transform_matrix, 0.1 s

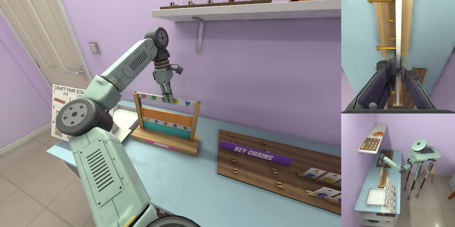R 735 34 288, -5 -20 -98, 96 -27 0, 5. Base. Head 3 36. Camera 243 5 554, 81 4 -59, 5 -100 0
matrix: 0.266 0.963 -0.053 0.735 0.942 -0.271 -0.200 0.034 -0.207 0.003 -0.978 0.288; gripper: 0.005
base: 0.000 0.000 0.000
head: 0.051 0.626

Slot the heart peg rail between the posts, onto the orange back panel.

matrix: 0.266 0.962 -0.054 0.735 0.942 -0.271 -0.199 0.033 -0.206 0.002 -0.979 0.255; gripper: 0.000
